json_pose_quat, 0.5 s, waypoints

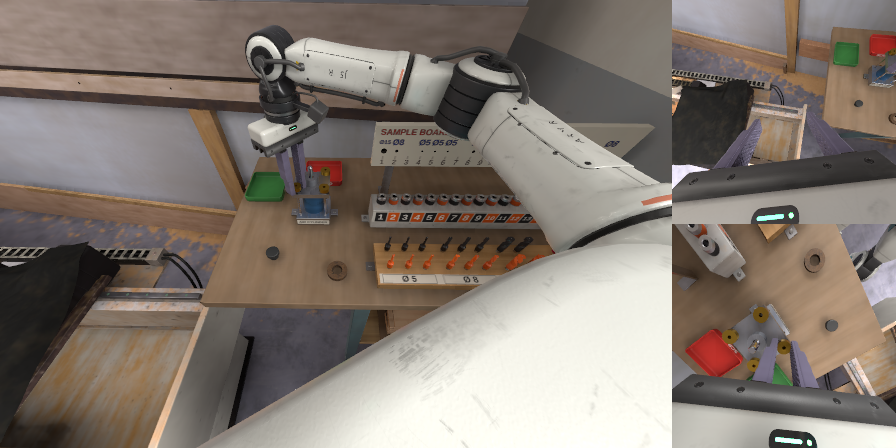R 555 -134 135, 0 0 -100, -35 94 0, 23. L 450 310 325, 49 -9 -87, -17 -99 1, 85. Base. Head -26 50. Camera 139 -35 489, 57 -29 -77, -45 -90 0
{"right": {"position": [0.555, -0.134, 0.135], "rotation": [0.000, -0.177, 0.984, -0.001], "gripper": 0.023}, "left": {"position": [0.450, 0.310, 0.325], "rotation": [0.025, 0.962, -0.081, 0.258], "gripper": 0.085}, "base": [0.000, 0.000, 0.000], "head": [-0.462, 0.874]}

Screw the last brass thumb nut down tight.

{"right": {"position": [0.555, -0.133, 0.135], "rotation": [0.000, 0.348, 0.938, -0.001], "gripper": 0.000}, "left": {"position": [0.450, 0.310, 0.324]}, "base": [0.000, 0.000, 0.001]}
